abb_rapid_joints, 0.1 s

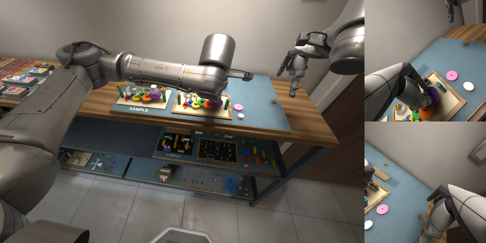R joints 81 78 -64 128 69 -78 73, 615 -254 1018, 0 0 -100, 100 -1 0, 74, tips 9 -10 133, 16 112 134, 7 48 81, -11 43 71. L joints 84 35 -72 117 53 -89 89, 606 -47 934, 0 0 -100, -98 17 0, 5, tips 16 -35 135, 17 -64 136, 7 -49 68, -11 -47 60. Torso joints 596. Base. Camera 134 11 1294, 67 11 -74, 16 -99 0
T_ROB_R: MoveAbsJ [80.6,77.8,-64.2,128.3,68.6,-78.0,72.7], vmax, fine, tool0;
T_ROB_R: g_MoveTo 73.9;
T_ROB_R: Set_thumb [8.7,-10.2,133.0];
T_ROB_R: Set_index [16.5,112.2,134.2];
T_ROB_R: Set_middle [6.8,47.6,80.6];
T_ROB_R: Set_ring [-10.7,43.2,71.0];
T_ROB_L: MoveAbsJ [84.2,35.2,-72.2,117.4,52.7,-88.9,89.0], vmax, fine, tool0;
T_ROB_L: g_MoveTo 5.2;
T_ROB_L: Set_thumb [16.0,-35.0,134.6];
T_ROB_L: Set_index [17.4,-64.2,135.8];
T_ROB_L: Set_middle [6.7,-48.7,67.8];
T_ROB_L: Set_ring [-10.7,-47.0,60.4];
Set_torso [596.3];
Set_base [0.0,0.0,0.0];

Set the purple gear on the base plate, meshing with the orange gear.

T_ROB_R: g_MoveTo 73.7;
T_ROB_R: Set_thumb [8.6,-10.3,133.1];
T_ROB_R: Set_index [15.8,112.0,134.8];
T_ROB_L: MoveAbsJ [86.1,36.3,-69.9,116.8,55.9,-89.7,87.3], vmax, fine, tool0;
T_ROB_L: g_MoveTo 13.2;
T_ROB_L: Set_thumb [15.2,-29.7,133.7];
T_ROB_L: Set_index [16.3,-70.2,135.0];
T_ROB_L: Set_middle [6.8,-48.1,74.5];
T_ROB_L: Set_ring [-10.7,-43.8,67.6];
